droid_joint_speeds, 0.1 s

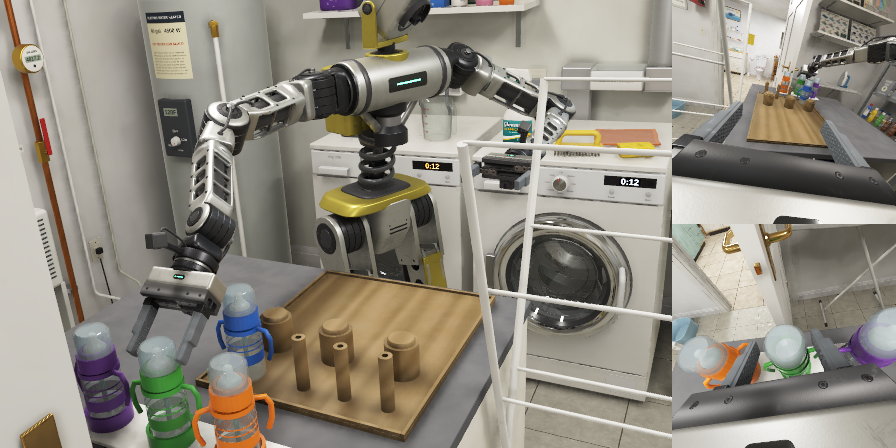R joints 93 74 -123 47 -120 29 65, 456 -808 156, 41 -70 -59, -86 -50 0, 72. L joints 43 51 -75 122 1 6 -127, 375 -17 195, 30 -96 -1, -96 -30 0, 110. Torso joints 473. Base. Camera 1315 -1096 655, -76 54 -36, 60 79 -8

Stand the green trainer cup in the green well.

[0.74, 0.52, 0.31, 1.13, -0.71, 1.00, 0.04, 0.35, 0.01, -0.01, -0.01, -0.01, 0.00, 0.00, 0.00, 0.00, -0.001, 0.000, 0.000, 0.00]
